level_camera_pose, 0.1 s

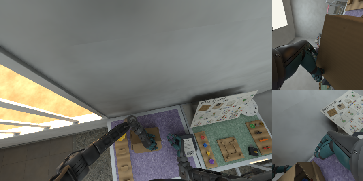R 231 860 -6, -71 30 64, 64 -11 76, 0, tips 15 37 125, 16 55 125, 6 43 74, -10 40 66. L 122 836 -42, 78 62 -8, -14 31 94, 39, tips 15 -10 125, 15 -84 126, 6 -43 72, -10 -40 65. Base. Head -11 69. Camera 989, 0 93 36, 100 0 0
R558715248429530564564489576000t500500500i500500500m500500500r500500500 L531709240578562492486531594039t500500500i500500500m500500500r500500500 B500500500 E500500

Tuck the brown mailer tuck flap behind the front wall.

R556715259416537539534482592000t500501500i500501500m500500501
